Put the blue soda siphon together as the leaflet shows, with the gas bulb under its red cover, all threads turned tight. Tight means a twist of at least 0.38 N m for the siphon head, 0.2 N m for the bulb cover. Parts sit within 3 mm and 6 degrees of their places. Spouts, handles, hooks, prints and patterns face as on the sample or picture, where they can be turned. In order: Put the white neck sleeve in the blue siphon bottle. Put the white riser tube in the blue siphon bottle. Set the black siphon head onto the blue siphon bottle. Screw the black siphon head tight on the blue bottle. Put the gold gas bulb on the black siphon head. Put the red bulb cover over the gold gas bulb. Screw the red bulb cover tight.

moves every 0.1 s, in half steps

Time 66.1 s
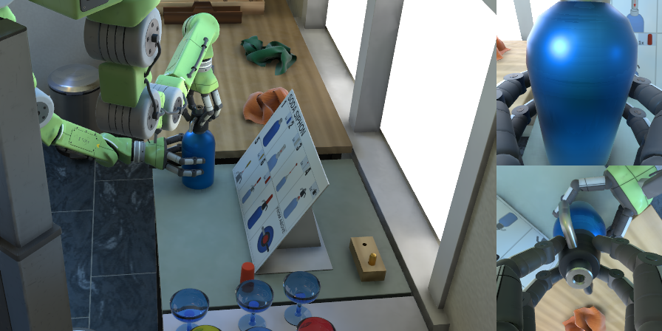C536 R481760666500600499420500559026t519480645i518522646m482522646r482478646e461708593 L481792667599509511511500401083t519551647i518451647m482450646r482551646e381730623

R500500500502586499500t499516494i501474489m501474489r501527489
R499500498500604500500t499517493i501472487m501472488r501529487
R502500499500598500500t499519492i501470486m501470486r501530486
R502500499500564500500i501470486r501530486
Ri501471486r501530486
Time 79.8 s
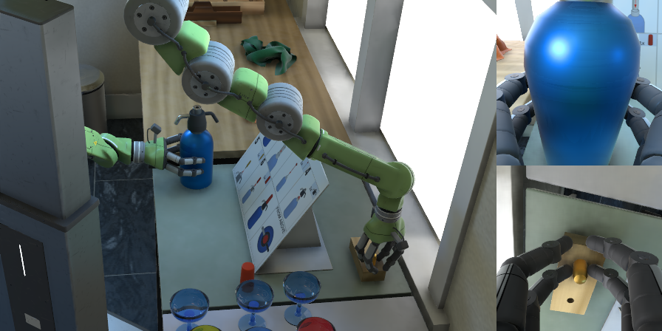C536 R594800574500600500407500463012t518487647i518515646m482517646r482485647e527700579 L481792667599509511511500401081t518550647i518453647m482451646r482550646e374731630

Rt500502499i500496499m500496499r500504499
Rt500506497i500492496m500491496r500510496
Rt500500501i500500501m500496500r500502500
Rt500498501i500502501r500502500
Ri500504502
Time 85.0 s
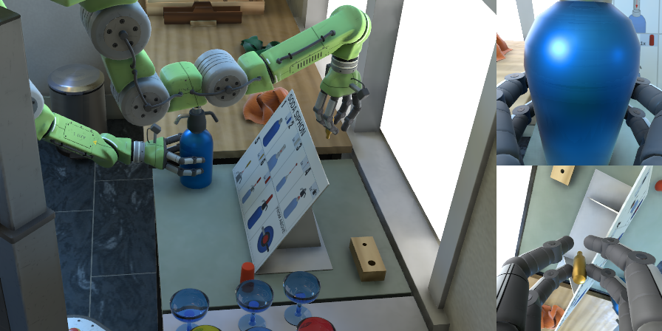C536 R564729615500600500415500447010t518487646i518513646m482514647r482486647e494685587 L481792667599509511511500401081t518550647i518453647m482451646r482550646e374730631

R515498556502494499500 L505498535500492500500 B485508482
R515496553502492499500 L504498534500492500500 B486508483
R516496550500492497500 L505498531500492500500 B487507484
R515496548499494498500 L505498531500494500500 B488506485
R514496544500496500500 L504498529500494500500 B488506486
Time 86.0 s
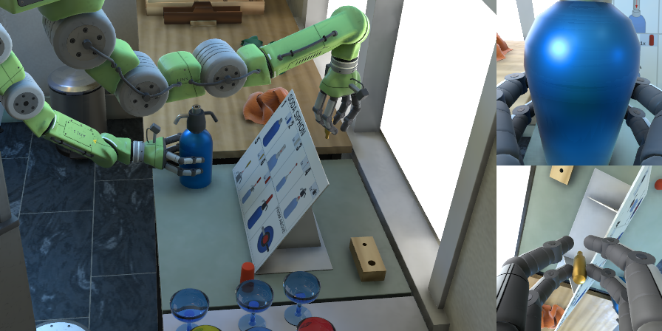C536 R563729615500600500415500448010t518487646i518513646m482514647r482486647e494678584 L480792667599509511512499401081t518550647i518453647m482451646r482550646e374729633

R502498513499498498500 L500498507500498500500 B496502495
R500498507m500483493r500518493 L499498506
hold
hold
R496498501r500518492
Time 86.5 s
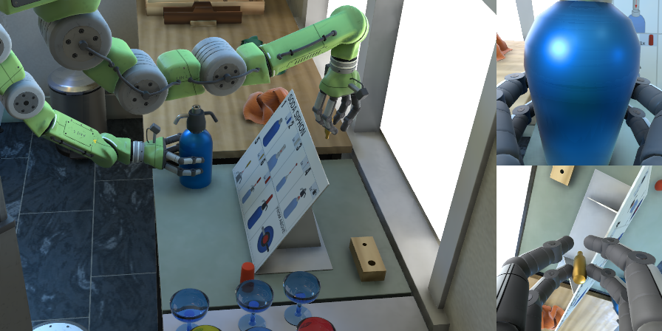C536 R563729615500600500415500447010t518487646i518513646m482514647r482486647e493677584 L480792667599509511511500401081t518550647i518453647m482451646r482550646e374729633

R487492506500494500500
R473486514500488500500
R450490530500480500500
R429496545500474500500m500482492
R414500556500468500500
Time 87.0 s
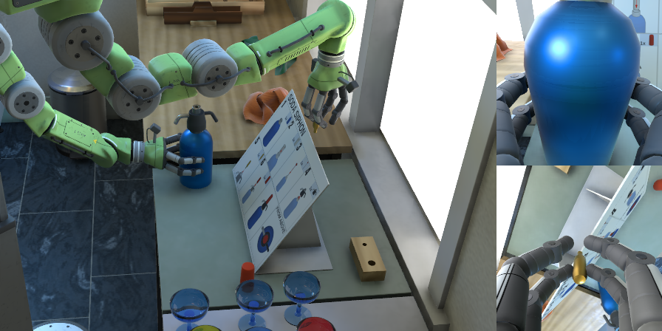C536 R555728621500600500423500437010t518487646i518513646m482514647r482486647e487680586 L481792667599509511511500401081t518550647i518453647m482451646r482550646e374729633

R409498562501464502500
R407500563501462502500
R407500563500462500500r500519491
R405502563498462501500
R406502561500462503500m500481492
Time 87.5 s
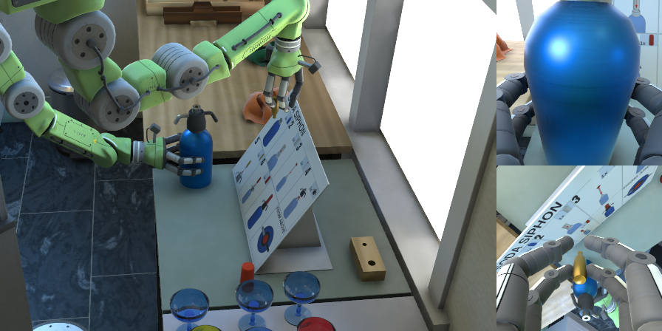C536 R533728635501600500445501416010t518487646i518513646m482514647r482486647e472684590 L480792667599509511511500401081t518550647i518453647m482451646r482550646e374729633

R406502561501462502500
R407502563501462502500
R407506563500462500500
R406510561500462500500
R408512560501462502500
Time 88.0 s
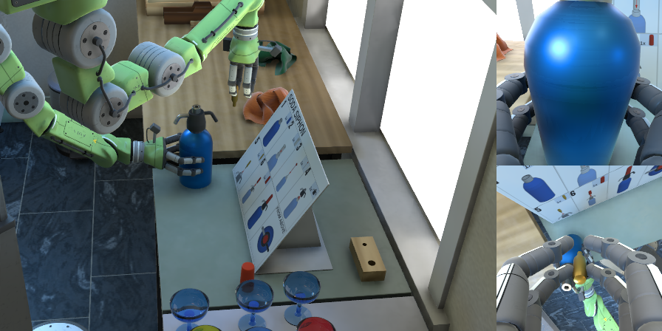C536 R509729652501600500477500403010t518487646i518513646m482514647r482487647e459686594 L480792668599509511511500401081t518550647i518453647m482451646r482550646e374729633

R410516559501464502500
R417518556501466502500m500480491r500519491
R427520546500470500500
R450516533500478500500
R468512518501486502500
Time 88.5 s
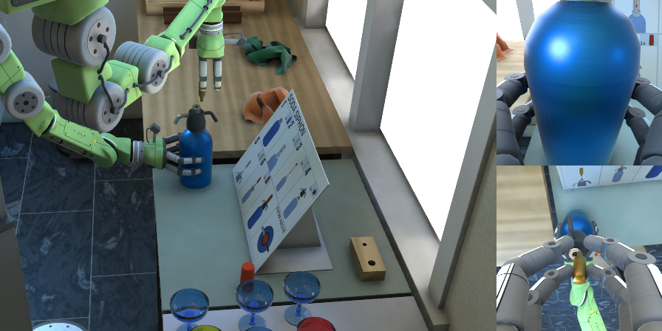C536 R488734666501600500508500400010t518487646i518513646m482514647r482486647e452688600 L480792668599509511511500401081t518550647i518453647m482451646r482550646e374729633

R486506508
Rm500479491
R499498498r500520491
hold
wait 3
R499498496
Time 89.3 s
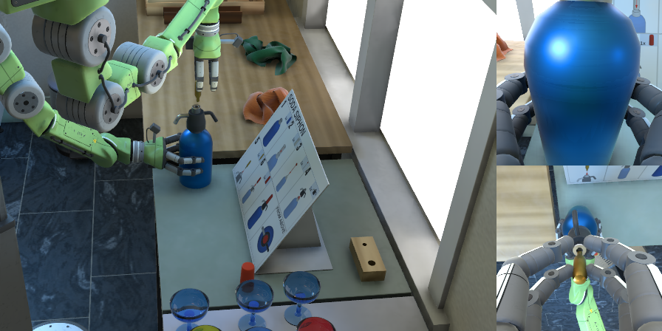C536 R485736668500600500512500401010t518487646i518513646m482514647r482487647e451689600 L480792668599509511511500401081t518550647i518453647m482451646r482550646e374729633

Rm500478490
hold
hold
R497504500
R494510499
R493514500r500520490
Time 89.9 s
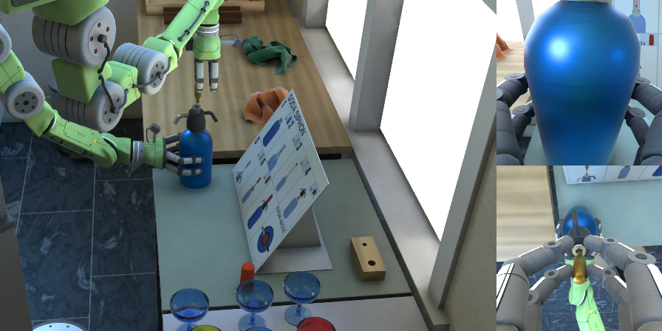C536 R485737668500600500512500401010t518487646i518513646m482514647r482486647e451690600 L480792668599509511511500401081t518550647i518453647m482451646r482550646e374729633

R494514499
R497514500
R499514498m500477490
R499514498
R499512498r500521490
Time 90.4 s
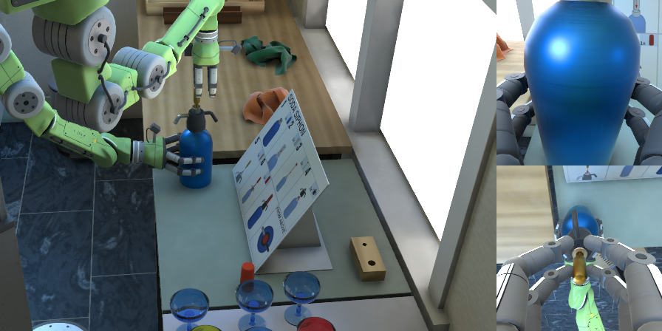C536 R484741668500600500512500401010t518487646i518513646m482514647r482486646e451692600 L480792668599509511511500401081t518550647i518453647m482451646r482550646e374729633

hold
hold
hold
Rt500494500i500506500m500484491r500515492
Rt500489500i500511500m500489492r500509493
Rm500491492r500508493
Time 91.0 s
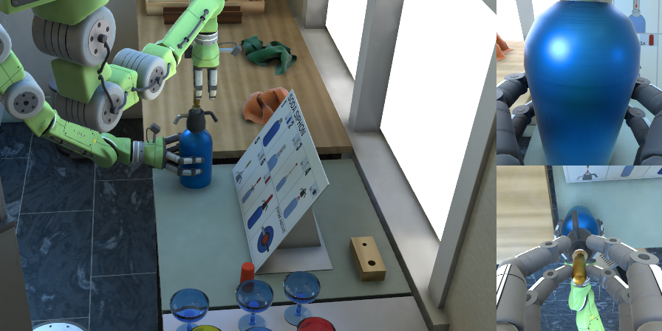C536 R484742668500600500512500401020t518482647i518517646m482513645r482485646e451693599 L480792668599509511511500401081t518550647i518453647m482451646r482550646e374729633

Rt500495500m500494494r500506494
Rm500496496r500505496
Rm500497498r500504498
Rm500499499r500502499
Rm500500501r500501500
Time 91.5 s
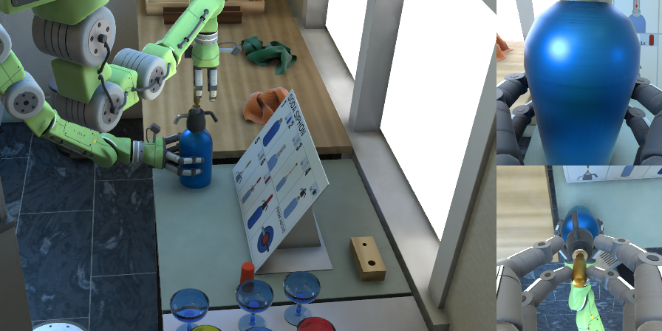C536 R484742668500600500512500401031t518477647i518524646m482515642r482485643e450693599 L480792668599509511511500401081t518550647i518453647m482451646r482550646e374729633

Rm500502501r500499501
Rm500503502r500498502
R499492498m500504502r500497502
R499476498m500506503r500495503
R499460498m500505502r500494502
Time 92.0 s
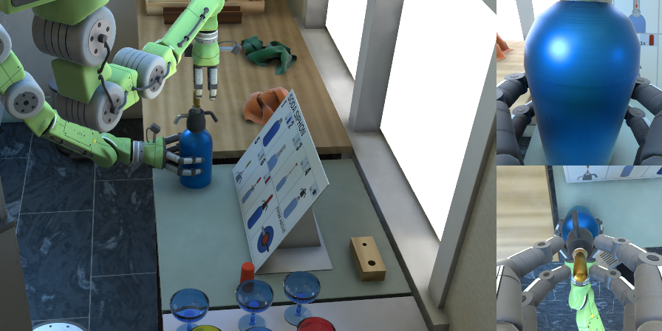C536 R484740668500600500512500401031t518477647i518524646m482519645r482481645e451692600 L480792668599509511511500401081t518550647i518453647m482451646r482550646e374729633

R499446498m500504501
R503454483499504498500
R513476459499512498500
R522504431498520501500
R531526412500524500500
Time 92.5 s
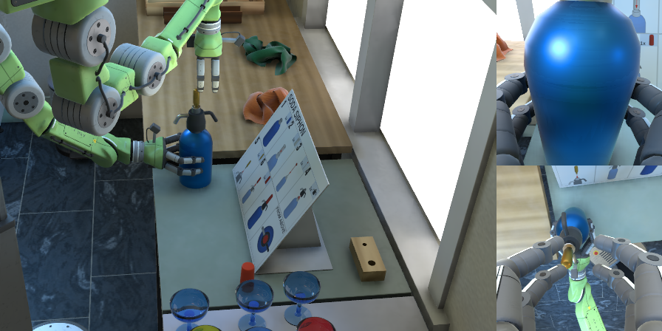C536 R487732661500600500504500400031t518477647i518524646m482523646r482477646e451689595 L480792668599509511511500401081t518550647i518453647m482451646r482550646e374729633

R534540403500526500500
R534544400498526501500
R534544403498526501500
R534544403499526498500
R534544403499526498500
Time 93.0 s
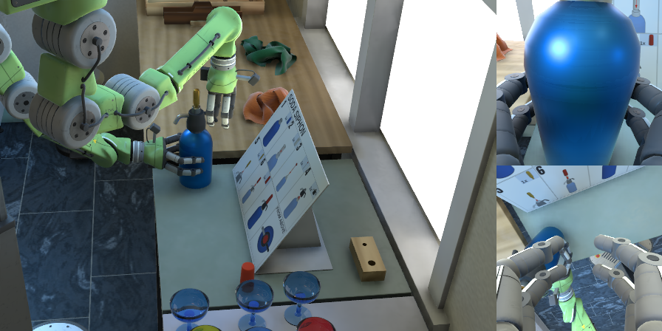C536 R497743635500600501480501402031t518477647i518524646m482523646r482477646e448699578 L480792668599509511511500401081t518550647i518453647m482451646r482550646e374729633

R534544403498526501500
R534544403498526501500
R534544403497526500500
R534544403499526498500
R532544404499526498500e487516468
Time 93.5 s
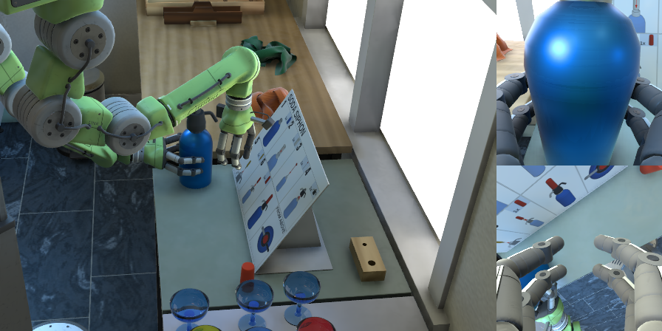C536 R507755610500600500457500410031t518477647i518524646m482523646r482477646e445706566 L480792667599509511511500401081t518550647i518453647m482451646r482550646e374729633

R531544402499526498500
R531544402497528500500
R527546403497528500500
R525548404499526498500
R518554404499526498500
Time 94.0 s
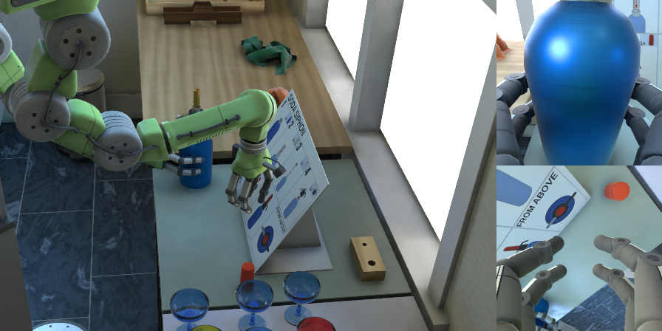C536 R515768585500600500437500423031t518477647i518524646m482523646r482477646e443710560 L480792667599509511511500401081t518550647i518453647m482451646r482550646e375728634

R509558405499526498500
R499560412499524498500
R494560426499522498500
R491552445499518498500
R492538469499514498500
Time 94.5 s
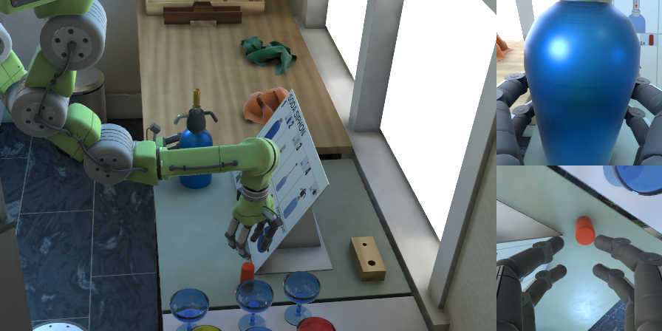C536 R516783564500600500422500437031t518477647i518524646m482523646r482477646e440716556 L480792667599509511511500401081t518550647i518453647m482451646r482550646e375728634

R495522486
hold
hold
R498498501500500500500
hold
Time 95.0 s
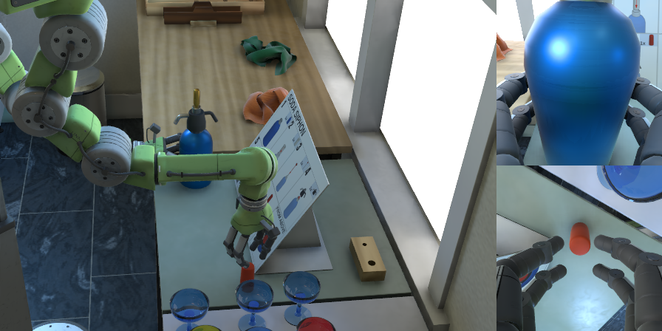C536 R516786562500600500420500440031t518477647i518524646m482523646r482477646e439716556 L480792667599509511511500401081t518550647i518453647m482451646r482550646e375728634

hold
hold
hold
R496498501
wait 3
R497512500
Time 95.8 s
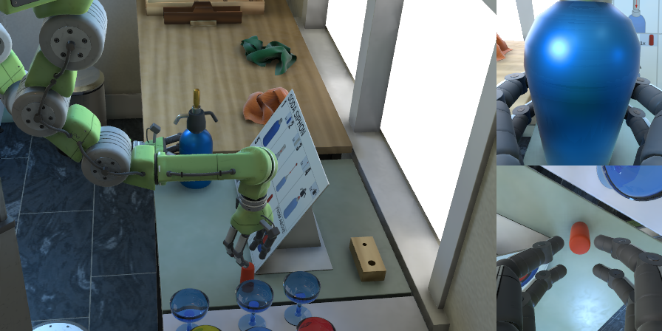C536 R516786562500600500420500440031t518477647i518524646m482523646r482477646e439716556 L480792667599509511511500401081t518550647i518453647m482451646r482550646e375728634

R497526500
R497544500
R497554500
R497554500
R497546500
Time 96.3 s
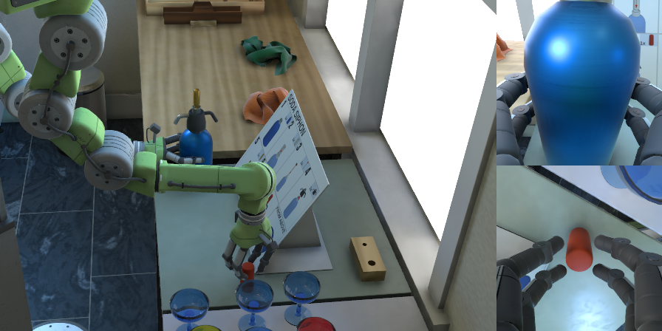C536 R516798562500600500420500440031t518477647i518524646m482523646r482477646e440719556 L480792667599509511511500401081t518550647i518453647m482451646r482550646e375728634

R497534500
R500524500
hold
R497502500
hold
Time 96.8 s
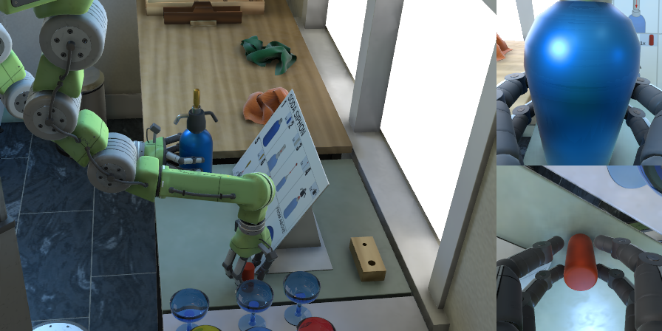C536 R516803563500600500420500440031t518477647i518524646m482523646r482477646e441720556 L480792667599509511511500401081t518550647i518453647m482451646r482550646e375728634

R497498500
hold
hold
Rt500506500i500495500m500495500r500505500
Rt500511500i500489500m500490500r500511500
Rt500504500i500497500m500497500r500503500
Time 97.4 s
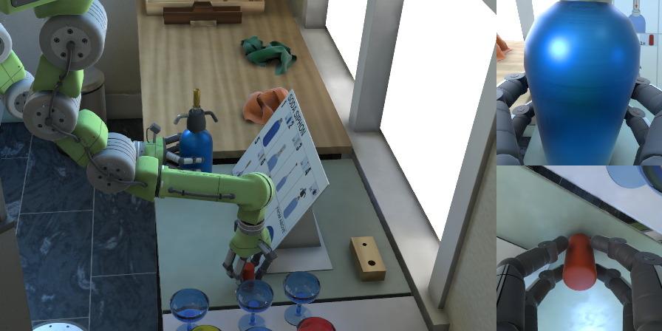C536 R516803563500600500420500440018t518484647i518518647m482518646r482483647e441720556 L480792667599509511511500401081t518550647i518453647m482451646r482550646e375728634

Rt500504498i500493498m500493498r500507498
Rt500502500i500498500m500498500r500502500
Rt500504500i500496500m500496500r500504500
Rr500503501
Rt500501500r500502500
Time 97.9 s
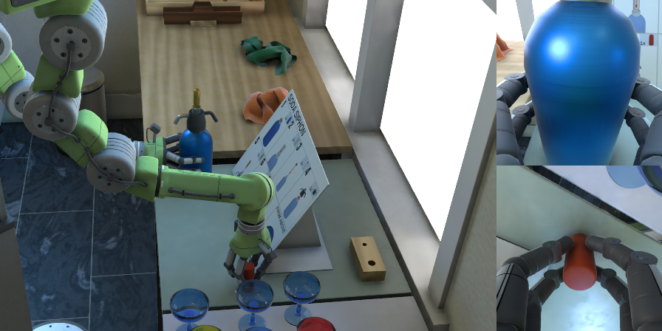C536 R516803563500600500420500440012t518487646i518515646m482514646r482486647e441720556 L480792667599509511511500401081t518550647i518453647m482451646r482550646e375728634

Rt500504498i500492497m500492497r500507497
Rt500509496i500486494m500486494r500513494
Rt500510495i500485493m500485493r500514493
Rt500509496i500488494m500487494r500513494
Ri500489495m500488495
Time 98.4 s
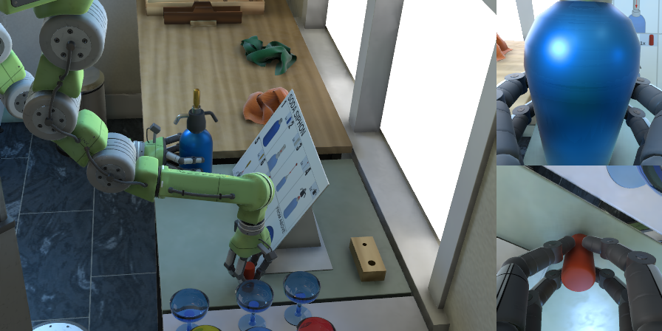C536 R516803563500600500420500440006t519489645i518511645m482511645r482489645e441720556 L480792667599509511511500401081t518550647i518453647m482451646r482550646e375728634

Ri500488495
hold
R499490498
R499476498
R495458511500494500500
R493442532500482500500
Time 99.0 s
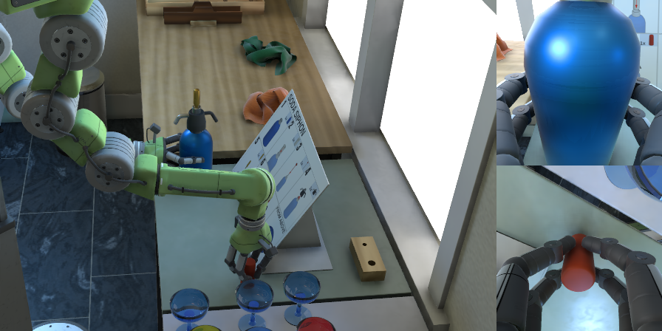C536 R516799563500600500421500439006t519489645i518511645m482511645r482489645e440720556 L481792667599509511511500401081t518550647i518453647m482451646r482550646e375728634

R491432553500472500500
R488430572500464500500
R486430584500462500500
R486430588501462502500
R486430588501462502500
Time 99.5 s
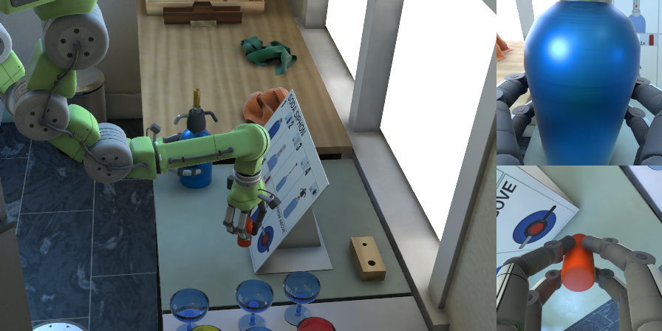C536 R513781582501600500443500418006t519489645i518511645m482511645r482489645e439715558 L480792667599509511511500401081t518550647i518453647m482451646r482550646e375728634

R485430586501462502500
R482430586501462502500
R481432587501462502500
R476434588500462500500
R474434587500462500500
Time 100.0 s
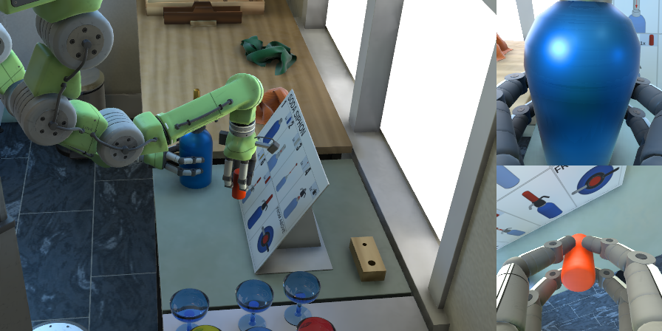C536 R508763605501600499475500403006t519489645i518511645m482511645r482489645e443709564 L480792667599509511511500401081t518550647i518453647m482451646r482550646e375728634

R471434587501462502500
R468434586501462502500e518460536
R465438586501462502500e515458538 Le500502500
R462438585501462502500
R460440585501462502500
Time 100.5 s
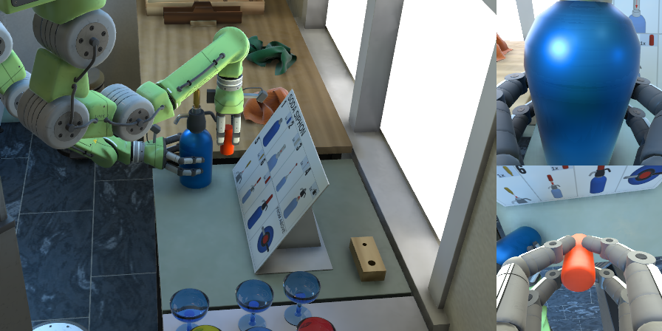C536 R499747627500600499509499400006t519489645i518511645m482511645r482489645e446699573 L481792668599509511511499401081t518550647i518453647m482451646r482550646e374729633

R457438584502462499500 Lt500480500i501533493r501462494
R455442586502462499500
R457440584501462502500
R457440584501462502500
R457440584501462502500
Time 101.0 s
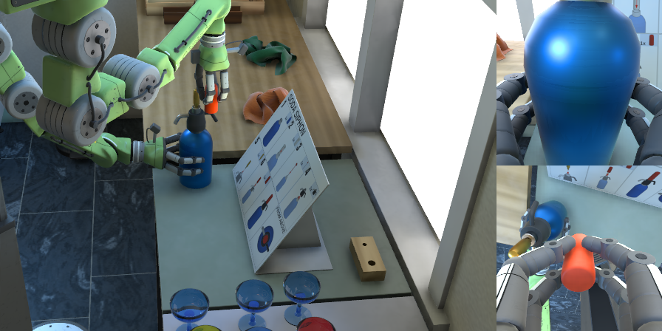C536 R488732650500600499543499410006t519489645i518511645m482511645r482489645e448688587 L480792668599509511511499401082t518550647i518452646m482451646r482549646e374729633

R456448580502464499500
R460460575502468499500
R469480556503474500500
R481504533501482502500 Lm501535495r501463494
R493516510501490502500
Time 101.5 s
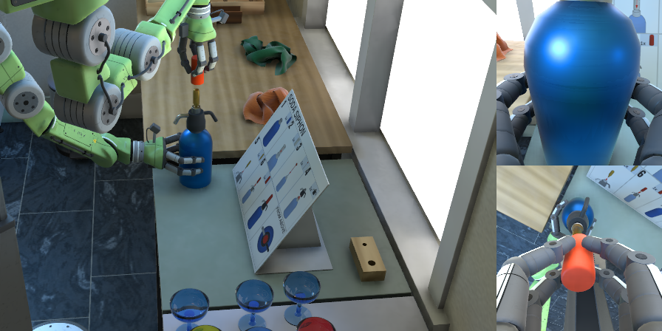C536 R479725667500600499565499424006t519489645i518511645m482511645r482489645e448681599 L480792668599509511511499401082t518550647i518452646m482451646r482550646e374729633

hold
R500500497502498499500
R499498498502500499500
hold
hold
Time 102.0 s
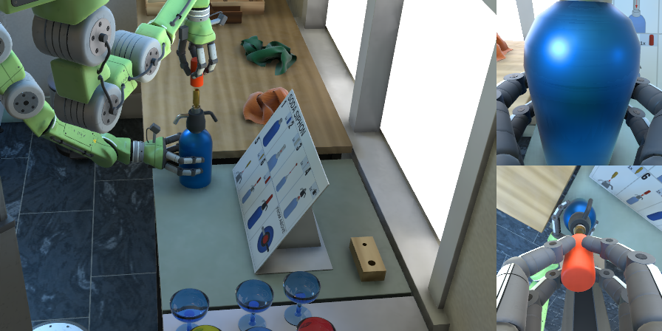C536 R479726667500600500566500425006t519489645i518511645m482511645r482489645e448682599 L480792668599509511511500401082t518550647i518452646m482451646r482549646e374729633

R499508496500492500500
R499518496500484500500
R499524496500480500500
R498528497500478500500
R498534497500474500500
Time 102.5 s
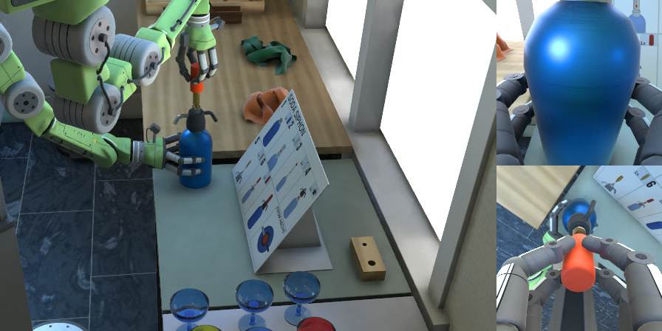C536 R479730667500600500574500433006t519489645i518511645m482511645r482489645e448684598 L480792668599509511511499401082t518550647i518452646m482451646r482549646e374729633

R497538500500470500500
R499540498502468499500
R499540498502468499500
R498534497500474500500
R498526497500484500500
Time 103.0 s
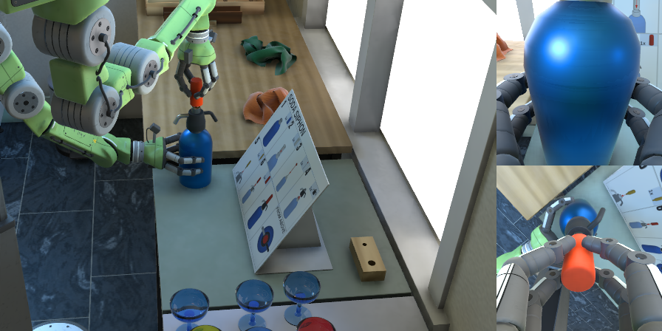C536 R479741667500600500590500457006t519489645i518511645m482511645r482489645e447688597 L480792668599509511511499401082t518550647i518452646m482451646r482549646e374729633

R499520498502492499500
R499516498
R499506498
R498502497
hold
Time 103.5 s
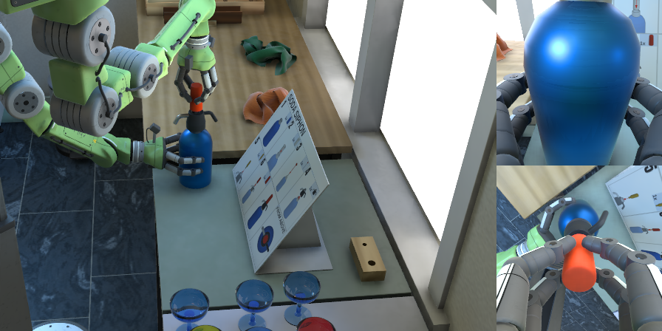C536 R479744667501600500592500461005t519489645i518511645m482511645r482489645e447690597 L480791667599509511511499401082t518550647i518452646m482451646r482549646e374729633

hold
R497502500500528500500
R497502500500556500500
R497502500500584500500
R499502498501602502500
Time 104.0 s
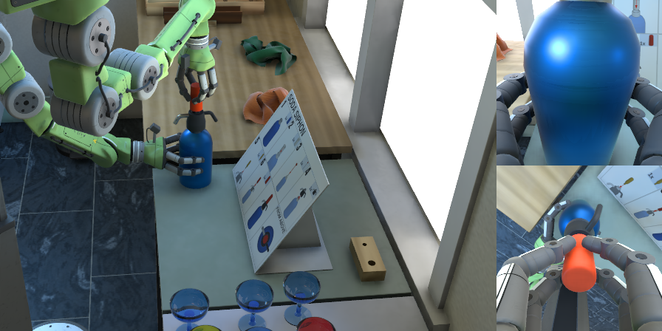C536 R479744667501600500579500438005t519490645i518511645m482511645r482489645e447692597 L480791667599509511511499401082t518550647i518452646m482451646r482550646e374729633

R499502498501612502500
R499502498498612501500
R499502498498612501500
R497502500500612500500
R499502498500614500500
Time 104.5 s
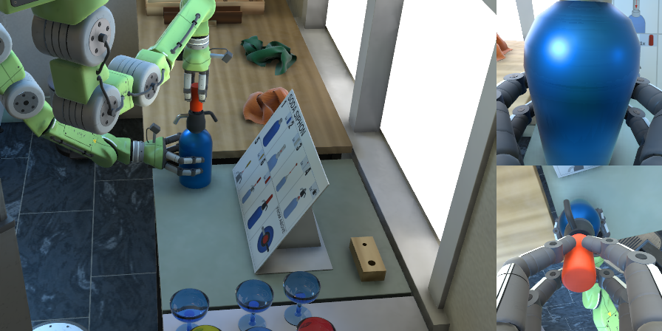C536 R479744667500600500483500401005t519490645i518511645m482511645r482489645e448696598 L480791668599509511511499401082t518550647i518452646m482451646r482550646e374729633

R499502498500614500500
R499502498500614500500
R499502498500614500500
R499502498500612500500
R499502498500612500500
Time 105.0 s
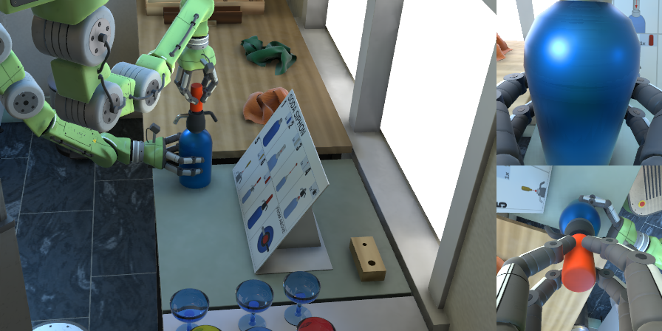C536 R479745667501600500408501462005t519490645i518511645m482511645r482489645e448701599 L480791668599509511511499401082t518550647i518452646m482451646r482549646e374729633

R499502498501614502500
R500502497501614502500
R500502497501614502500
R500502497500612500500
R499502498498614501500
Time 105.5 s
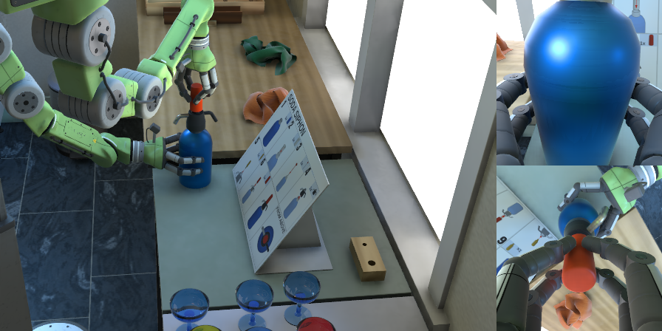C536 R479745667500600500418500558005t519490645i518511645m482511645r482489645e449705600 L480791668599509511511499401082t518550647i518452646m482451646r482549646e374729633

R499502498500612500500
R500502497500614500500e502506503
R499502496500614500500e503500500
R499502496501614502500
R499502498500612500500e501502502
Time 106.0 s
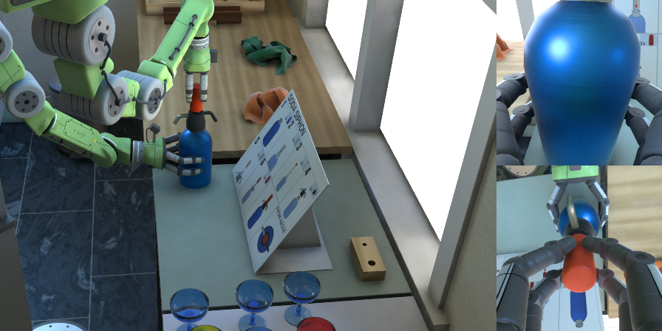C536 R479745667500600500505500600005t519490645i518511645m482511645r482489645e449707600 L480792668599509511511500401082t518550647i518452646m482451646r482549646e375728634

R499502498500612500500 Le499502498
R499502496500612500500e501500502
R499502496500614500500 Le499504498
R499502498500612500500
R499502498500594500500
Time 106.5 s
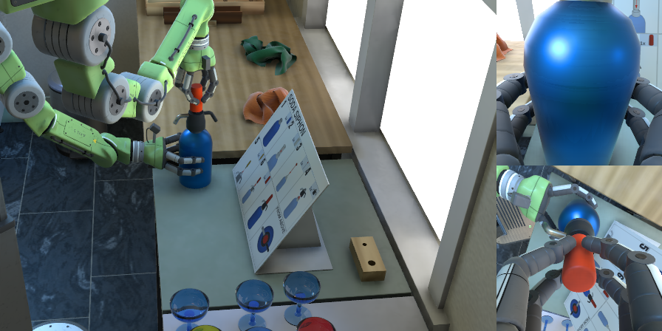C536 R479745667500600500582500558005t519490645i518510644m482511645r482489645e449708601 L480792668599508511511499401082t518550647i518452646m482451646r482549646e374729633

R498502497500574500500
R499502498500544500500
hold
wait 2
Rt499505498i500491496m500491496r500510496
R498500497t499498500i500499499m500499499r500501499
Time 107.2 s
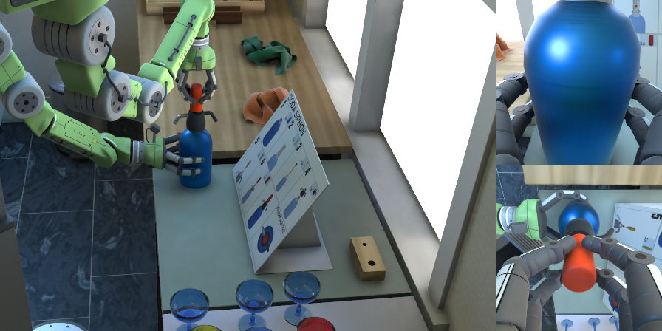C536 R479745667500600500599500517005t519490645i518511645m482511645r482489645e449709601 L480791667599509511511499401082t518550647i518452646m482451646r482550646e374729633

Rt499490501i500509501m500509501r500491501
Rt500488502i500512502m500512502r500488502
Rt500488502i500513502m500512502r500487502
Rt500494501r500493502
Rt500499500i500503500m500502500r500498500
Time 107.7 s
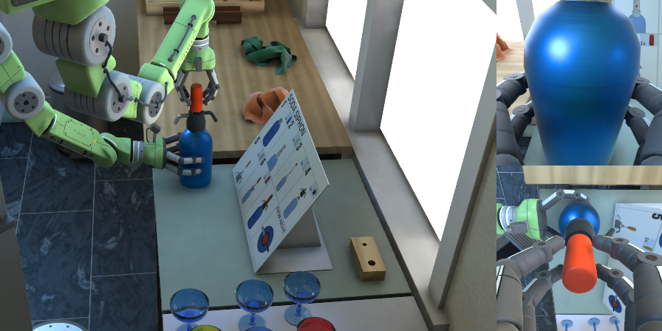C536 R479745667500600500599500517030t519477647i518522646m482522646r482477646e449709601 L480792668599509511511499401082t518550647i518452646m482451646r482549646e374729633

R499496498500496500500
R499498498500472500500i500499500m500499500
R499498498500446500500
R498498497500418500500e499486496 Le503502500
R498498497500398500500
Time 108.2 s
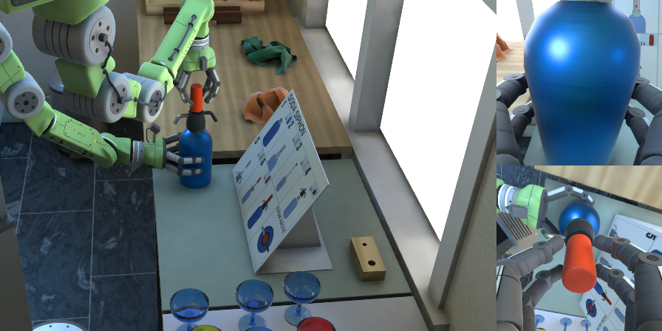C536 R479745667500600500591500543031t519477647i518523646m482523646r482477646e449708601 L480792668599509511511499401082t518550647i518452646m482451646r482549646e374729633

R499498498500390500500
R499498498500388500500
R500498497500386500500
R499498498501388502500
R499500498500388500500
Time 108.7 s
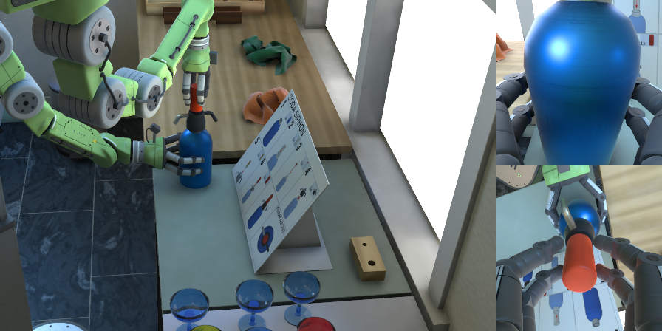C536 R479745667500600500503500600031t519477647i518523646m482523646r482477646e449704600 L480792668599509511511499401082t518550647i518452646m482451646r482549646e374729633

R499498498500388500500
R498498497500386500500
R499498498500388500500e499480496
R499500498500388500500
R499498498500388500500
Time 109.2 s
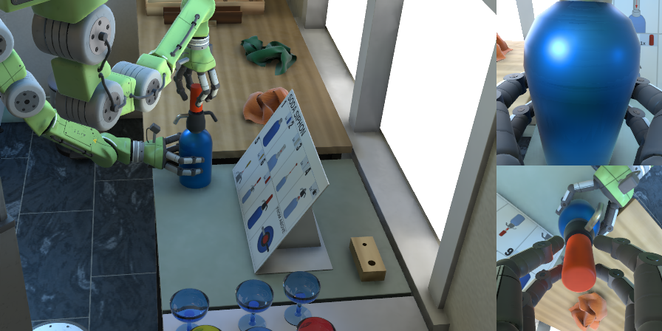C536 R479745667500600500416500555031t519477647i518523646m482523646r482477646e448700599 L480792668599509511511500401082t518550647i518452646m482451646r482549646e375728634

R498498497500388500500
R498498497500388500500
R499500498502386499500
R499498498502388499500
R499498498500388500500e499476498 Le501502502
